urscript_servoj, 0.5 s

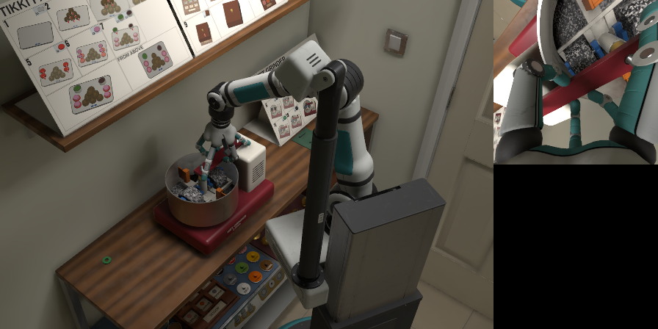R joints -32 8 115 -1 51 4, 461 251 1075, 10 4 -99, 87 48 10, 38, tips 0 -27 133, 110 -36 130, 19 20 133, -16 21 133, -107 -35 134. Torso joints 702. Base. Camera -832 675 2286, 68 -28 -68, -37 -93 0
servoj([-0.5656, 0.1334, 2.0140, -0.0195, 0.8894, 0.0729])
rq_move(194)
set_thumb([0.000, -0.027, 0.133])
set_index([0.110, -0.036, 0.130])
set_middle([0.019, 0.020, 0.133])
set_ring([-0.016, 0.021, 0.133])
set_little([-0.107, -0.035, 0.134])
set_torso([0.702])
set_base([0.000, 0.000, 0.0000])

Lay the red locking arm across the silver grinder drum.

servoj([-0.5626, 0.1343, 2.0196, -0.0147, 0.8807, 0.0678])
rq_move(186)
set_thumb([0.000, -0.030, 0.133])
set_index([0.110, -0.036, 0.131])
set_middle([0.020, 0.022, 0.134])
set_ring([-0.017, 0.022, 0.133])
set_little([-0.107, -0.035, 0.135])
set_base([0.000, 0.000, 0.0001])
